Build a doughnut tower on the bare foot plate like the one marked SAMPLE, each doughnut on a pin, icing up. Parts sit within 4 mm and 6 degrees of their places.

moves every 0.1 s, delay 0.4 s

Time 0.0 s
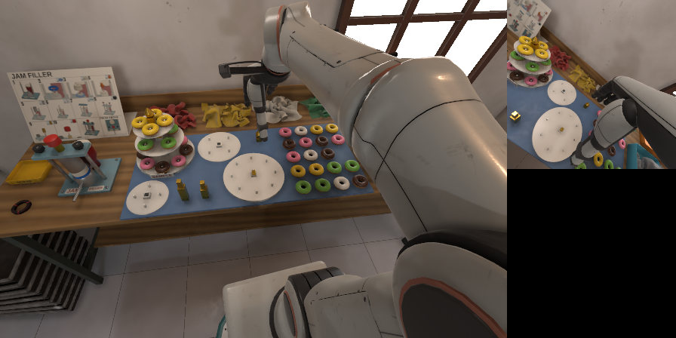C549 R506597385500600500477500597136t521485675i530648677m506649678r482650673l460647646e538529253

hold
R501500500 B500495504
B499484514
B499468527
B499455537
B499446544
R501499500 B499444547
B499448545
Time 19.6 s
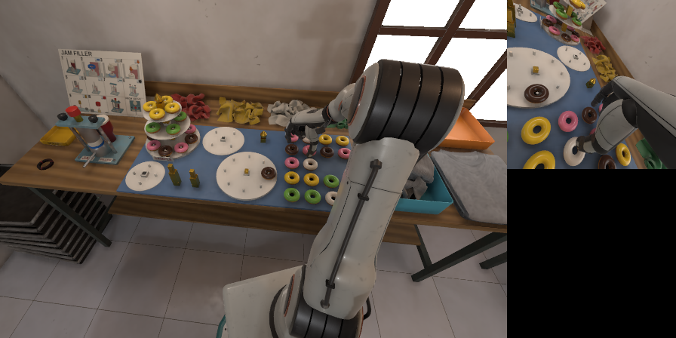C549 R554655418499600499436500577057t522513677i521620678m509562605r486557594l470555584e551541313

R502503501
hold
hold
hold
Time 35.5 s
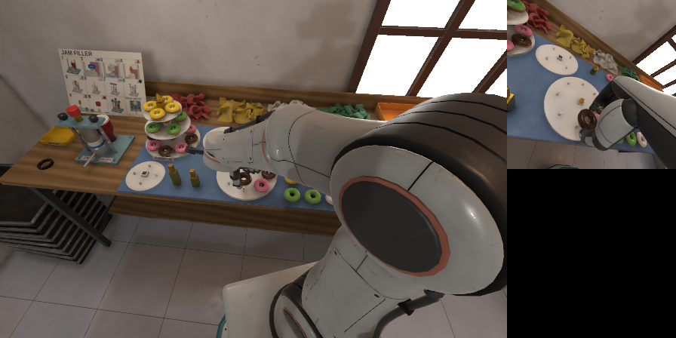C549 R495653374500600500540499592031t522530676i521602678m509562597r486559586l469557578e532527273

Rt501503500i500498500
Rt501502500m500500501r500500501l501500501
Ri500498500m500500502r500499502
Ri500498500m500500503l501500502
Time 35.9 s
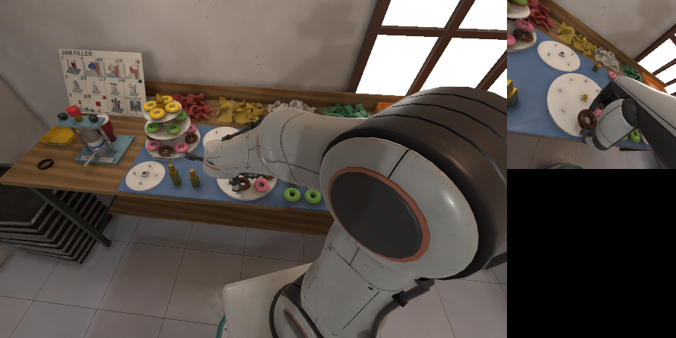C549 R494656372500600500540500592031t521530676i522601678m509562597r486559586l469557578e531528274

Rt501501500i500499500m500500503r500499502
R502499500r500500502l500499502
Rt500501500m500500502
Rr500500502l500500502
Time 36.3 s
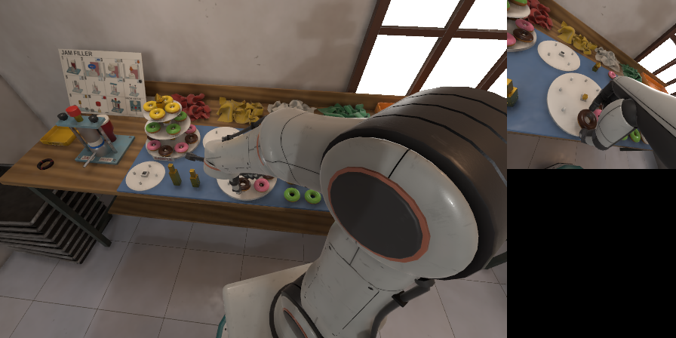C549 R494656372500600500540500592031t521530677i522602678m509562598r486558588l470557579e531528274

Rt500501500m500500502
hold
R501501499
R501506500499500499500
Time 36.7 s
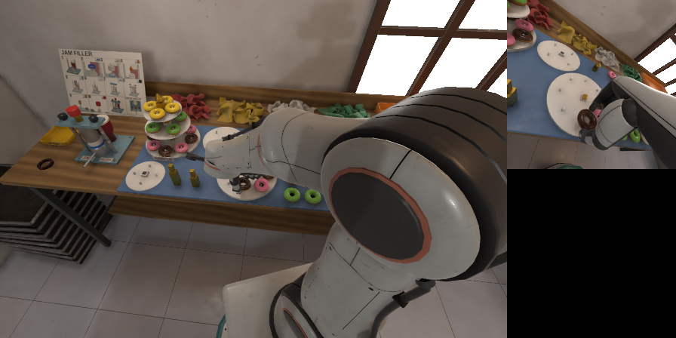C549 R494656372500600500540500592031t522529677i522602679m509562601r486558590l470556581e532528274

R502511501
R502514501
R502514500r500500501
R501512499500501500500
R501509500
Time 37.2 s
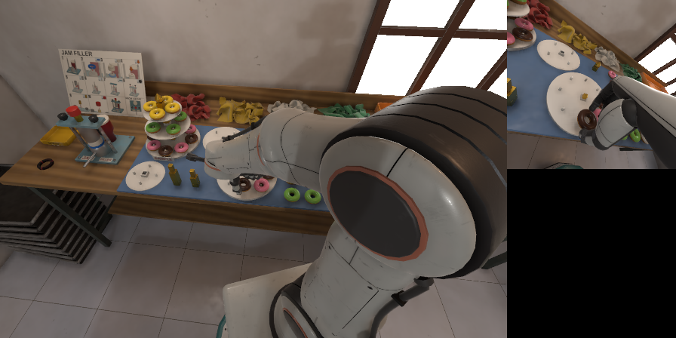C549 R495658372501600499540501592032t522529677i522602679m509562603r486558591l470556582e530528276

R501506500
R501503500
R500501499m500500501
hold
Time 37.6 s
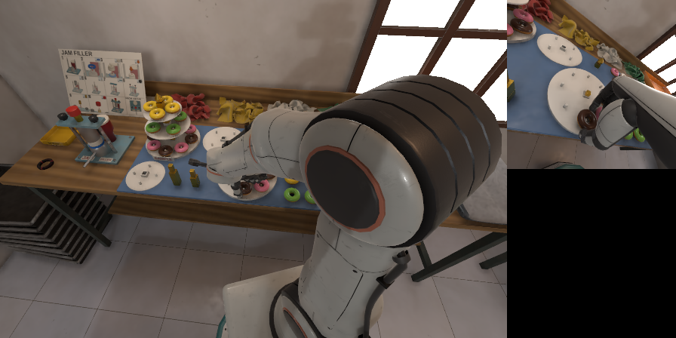C549 R495664373501600499540501592032t521529677i522602679m509562603r486558592l470556583e528528279

hold
R501500500
Rt500501500i500499500
Rt500499500i500501500
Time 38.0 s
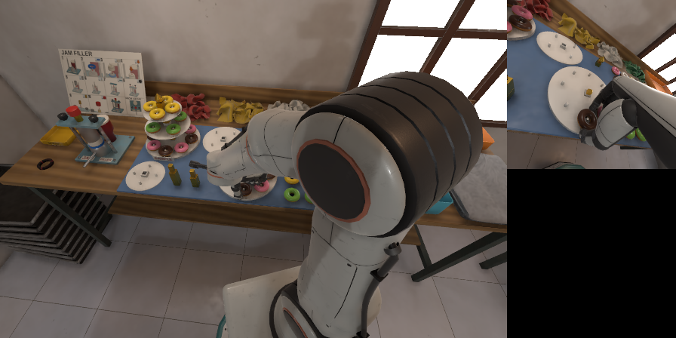C549 R495666373501600499541501591032t521529677i522602679m509562603r486558592l470556583e527528281

hold
Rt500498500i500502500
Rt500497500i500502500
Rt500496500i500504500
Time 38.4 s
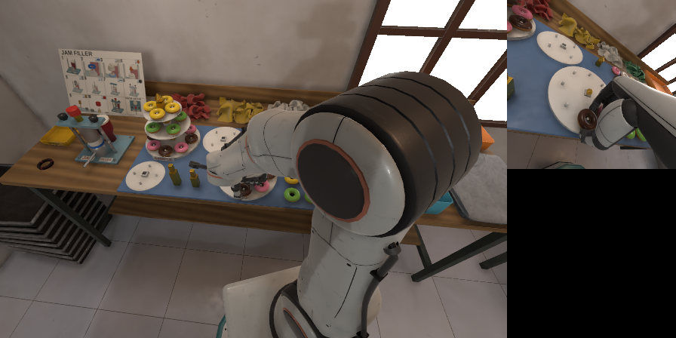C549 R495666373501600499541501591032t521529677i522603679m509562604r486558592l470556583e527529281

Rt500492500i500509500m500500501r500500501l500500501
Rt500488500i500513500l500499501
Rt500490500i500511500l500499501
Rm500500501r500500501l501500501
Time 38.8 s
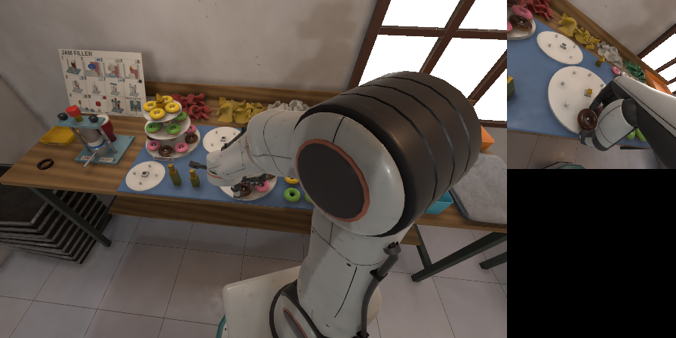C549 R495666373501600499541501591036t521526677i522605679m509562604r486558592l470556583e527528281

Rl501500501
hold
R501495500
R501487500
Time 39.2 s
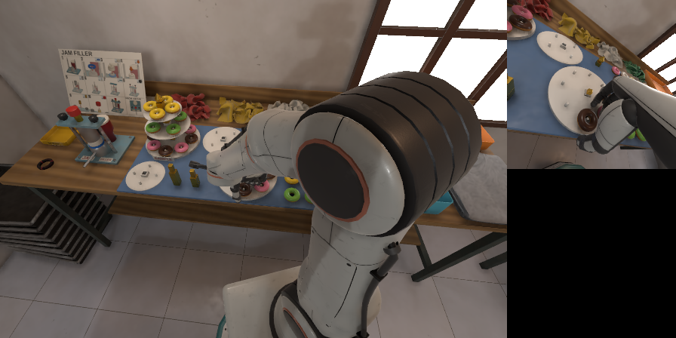C549 R495666373501600499541501591055t521514677i522619679m509562605r486558593l469555584e527528281

R507479504500501500500
R517474512500504500500
R528478521500508500500
R538486528500512500500
R543494531500514499500
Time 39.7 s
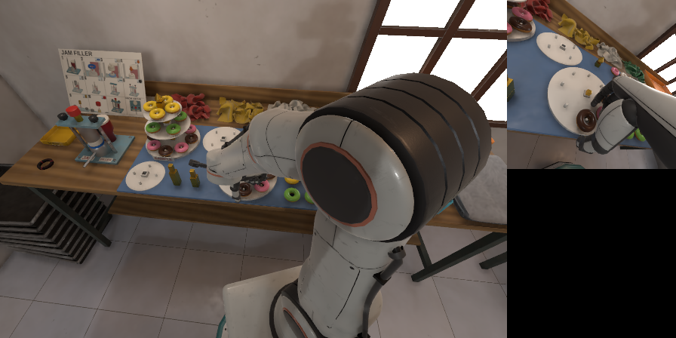C549 R495663373501600499541501591056t521513677i522619679m509562605r486558594l470555585e528528279

R545497532501515499500
R544499532501516499500
R544501531501516499500
R544504531502515499500
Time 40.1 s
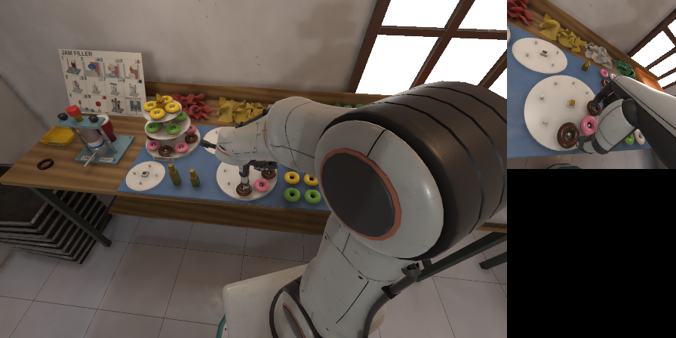C549 R509654383500600498553501585056t521513677i522620679m509562605r486558594l470555585e530528279

R543506531502514499500
R538509527501511499500
R529511520501507498500
R517509512
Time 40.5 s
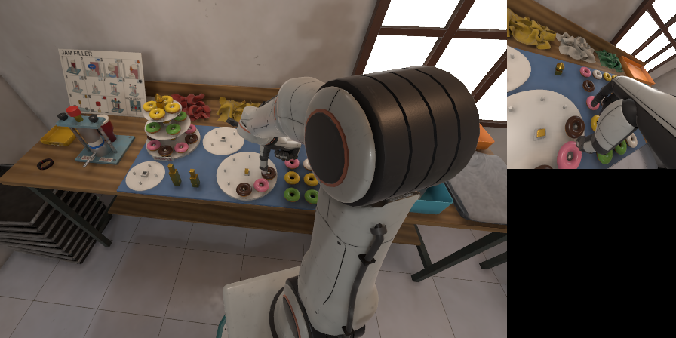C549 R525654395499600498569502572056t521513677i522620679m509562605r486558594l470555585e529530288

R507507505502501499500
hold
R501501499
hold
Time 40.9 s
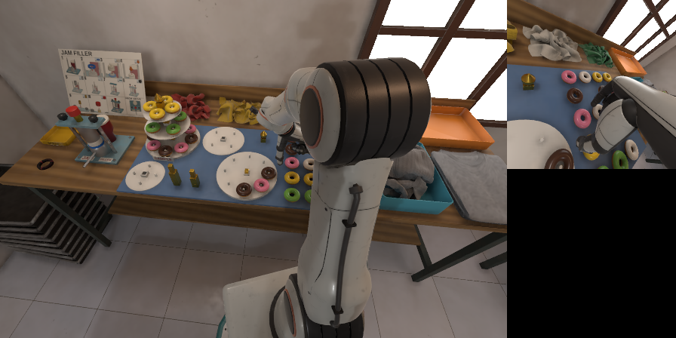C549 R542657407499600499580501560056t521513677i522620679m509562605r486558594l470555585e530533300

R500500499
Ri500502500
R501504499t500506500i500496500
R502512499t500512500i500490500
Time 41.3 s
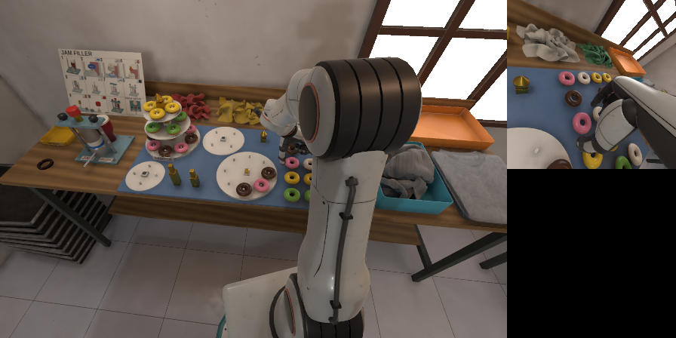C549 R544659408500600500580500559056t521513677i522620679m509562605r486558594l470555585e530534302

R503516499t500511500
R502516499t500510500i500490500
R501513499t500500499i500497499
R501508499t500502499i500495499m500500497r499500497l500500498
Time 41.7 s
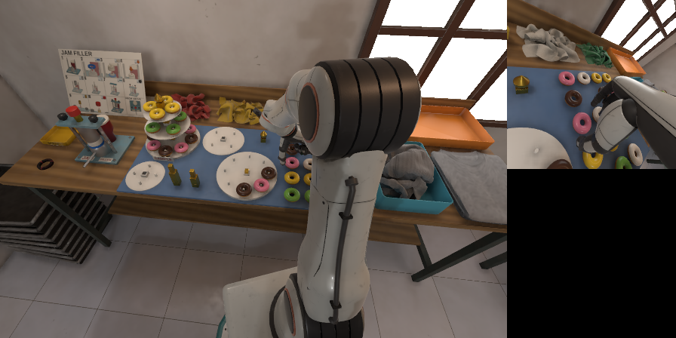C549 R544660408500600500580500559055t521514677i522620679m509562605r486558594l470555585e530534303

R500504499t500503499i500495499m500500495r499500496l500500496
Rr500500496
Rt500500501i500501500m499500503r500500503l500500502
Rt500502500i500498500m500500502r500500502l501500501
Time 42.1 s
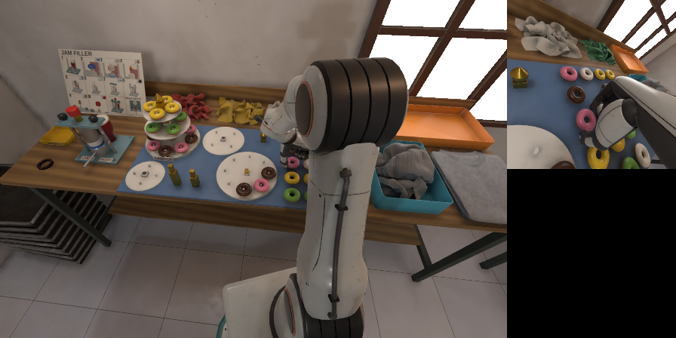C549 R544667408500600500580500560037t521527677i522607678m509562605r486558594l470555585e530536307

Rm500500499r500501498l501501499
Rt500503500i500496500m500500496r500500496l501501497
R501495500t500503500m500500496r500500496l500501497
R501489500t500504500m500500497r500501497l500500498
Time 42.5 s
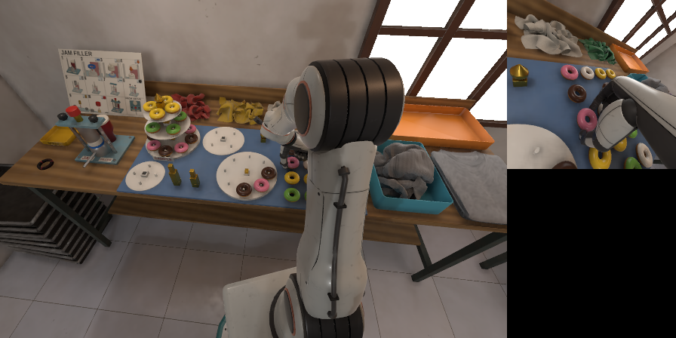C549 R544668408500600500580500559035t521527676i522605678m509562603r486557592l470555583e530536308

R496480499500501500500i500496500m500500498l500500498
R489473499499502500500
R477472499499503500500m500500499
R464480499500505500500
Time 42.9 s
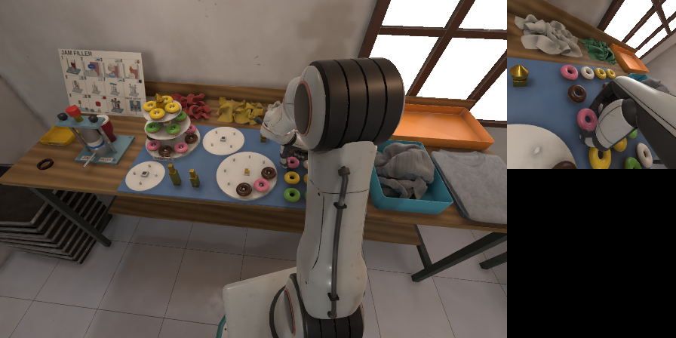C549 R544668408500600500580500559034t521527677i521604678m509562600r486558589l470557580e530536307

R458487499500505500500
R459492499499505500500
R465496499499505500500
R472500499499503500500t501505499i501496499
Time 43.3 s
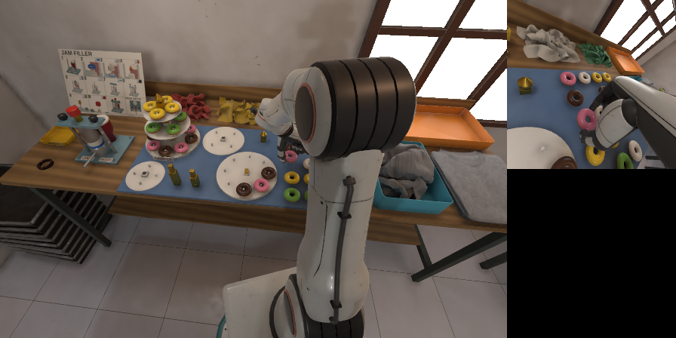C549 R539658408500600500582500557033t521528677i521603678m509562597r486559587l469557578e529534302

R478502499499502501500
R485504499
R491505499
R496504499
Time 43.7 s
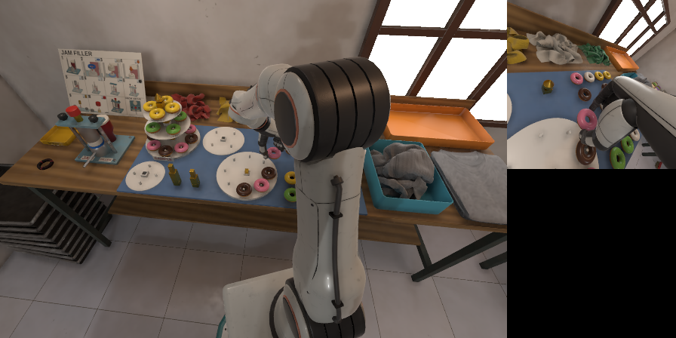C549 R522654408501600500587499550033t521528677i521603678m509562597r486559587l470557578e523535304

hold
R501500499
hold
hold
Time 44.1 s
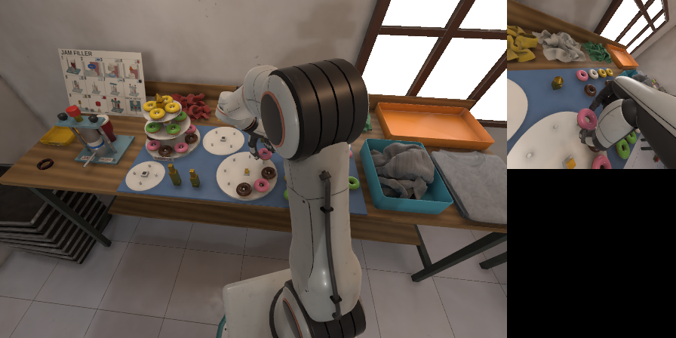C549 R515655408500600500587500548031t521529676i522603678m509562597r486559587l470557578e520537306

R501505498
R500511498
R500514498
R500513498
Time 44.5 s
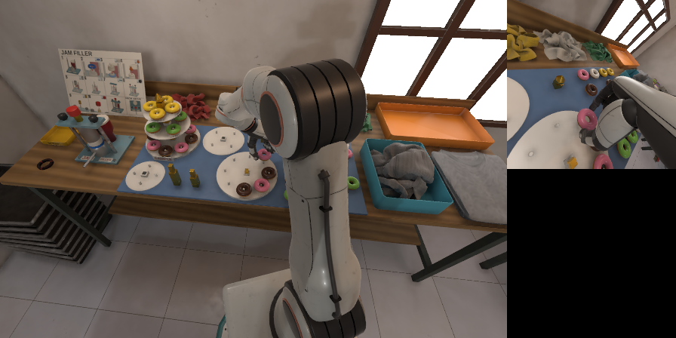C549 R514656408500600500587500549031t521530676i522602678m509562597r486559587l470557578e520537306

R501511498
R501510499
R501507499
R501503499501501500500
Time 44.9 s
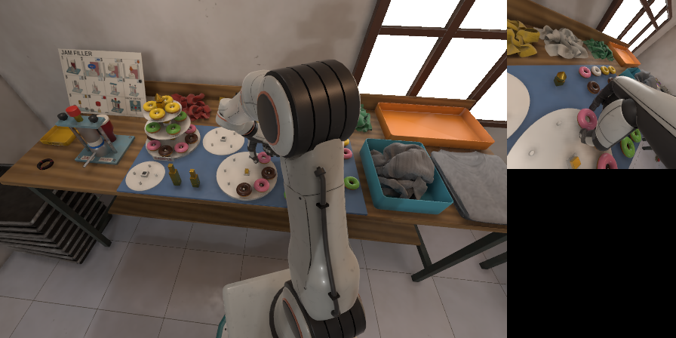C549 R514661407500600499587500548031t521530676i522602678m509562597r486559587l470557578e519538308

hold
hold
Rt500502500i500497500
Rt500501500i500499500
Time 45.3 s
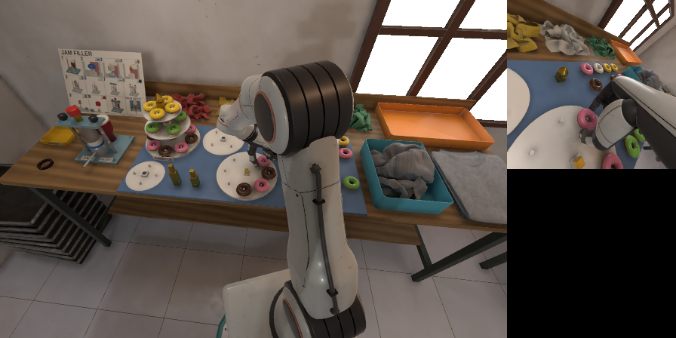C549 R514665407500600500588500548031t521530676i522602678m509562597r486559587l470557578e518539310

Rt500499500i500501500
Rt500499500i500502500
Rt500498500i500502500
Rt500497500i500503500
Rt500494500i500506500m500500501r500500501l500500501
Rt500489500i500511500m500500505r500500503l500500502
Rt500488500i500512500m500500506r500498504l501498504
Ri500509500m500500505r500498504l501498504
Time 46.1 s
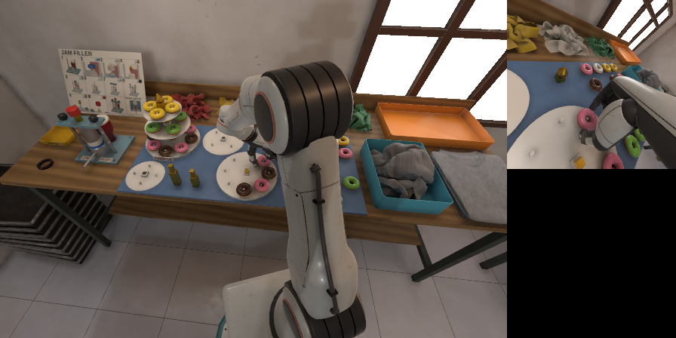C549 R514665407500600500588500548035t521527676i522605678m509562597r486559587l470557578e518539310

Rm500500503r500500503l500500502
Rm500500502r500500503l500501502
hold
hold
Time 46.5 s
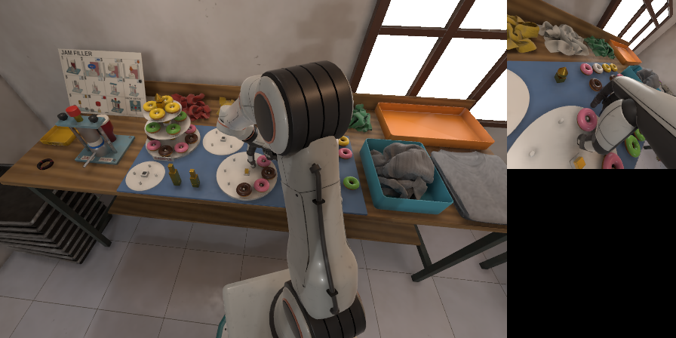C549 R514665407500600500588500548052t521516676i522617678m509562602r486557590l470555582e518539310

R500498500
R500491500
R502483500
R512476506500498500500
R524475515500497500500
R536482523500496500500
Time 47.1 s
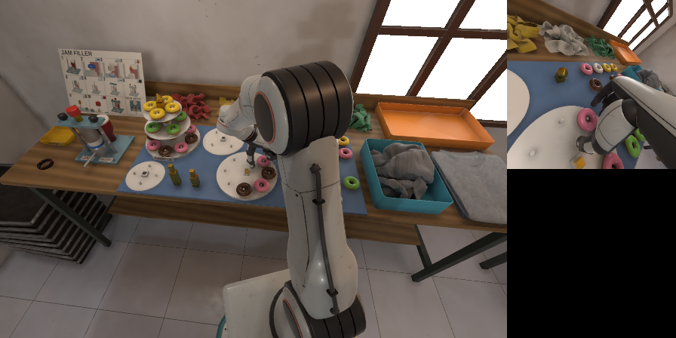C549 R514665408500600500588500548056t521513676i522620678m509562605r486557594l470556584e518539310

R544492527500495500500
R546500528500494500500
R546504528501494500500
R537508521501496500500
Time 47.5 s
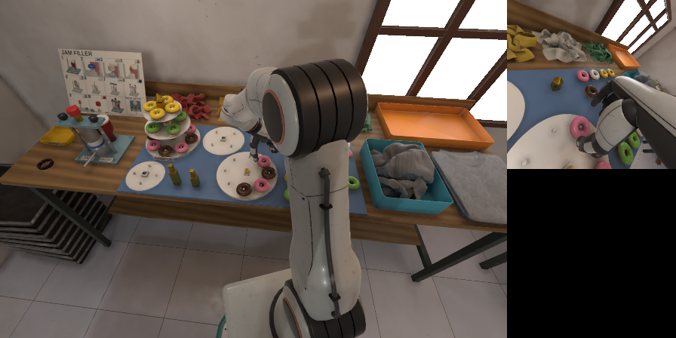C549 R521655412500600500586500551056t521513676i522620678m509562605r486557594l470556584e523537308

R527510515
R514508509502499499500
R505506503
R501503499
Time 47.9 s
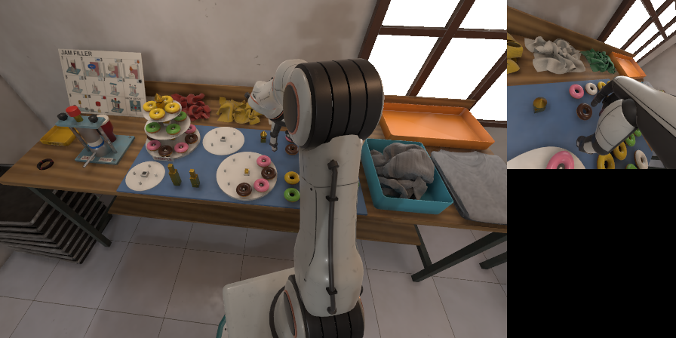C549 R538655423500600499582501557056t521513676i522620678m509562605r486557594l470556584e528539312

hold
R500500499
hold
hold
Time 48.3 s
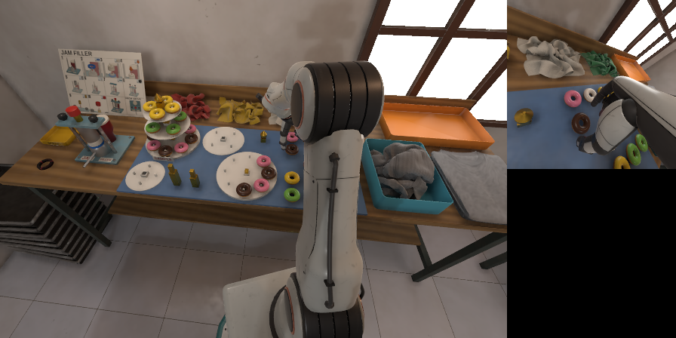C549 R546659428500600500581500559056t521513676i522620678m509562605r486557594l470556584e530541316

hold
hold
R500499498
hold
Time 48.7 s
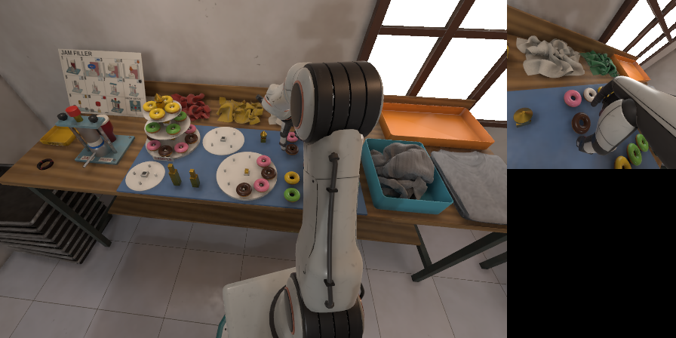C549 R546659428500600500581500559056t521513676i522620678m509562605r486557594l470556584e530541317

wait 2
R500507499t501507500i500494500
R500515499t501512500i500488500
R501518499t500513500i500488500
R501515499t500510500i500489500
R500511498t500501500i500498500r499500499
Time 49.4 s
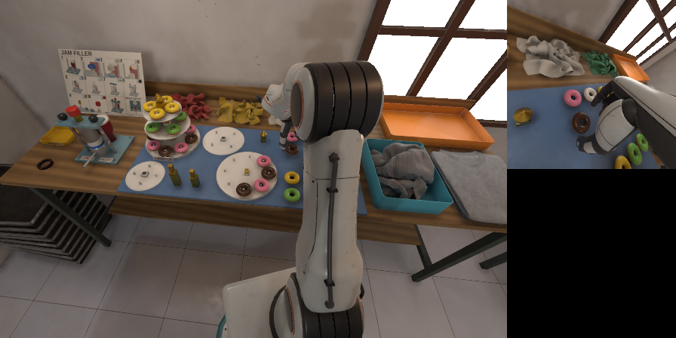C549 R546659428500600500581500559056t521513676i522620678m509562605r486557594l470556584e530541316

R500506499t500501500i500498500m500500496r499501497l501500497
R500502499t500502500i500496500r500500496
Rm500500495r500500496l501501496
Rt500504500i500496500m500500496r500501496l500501497
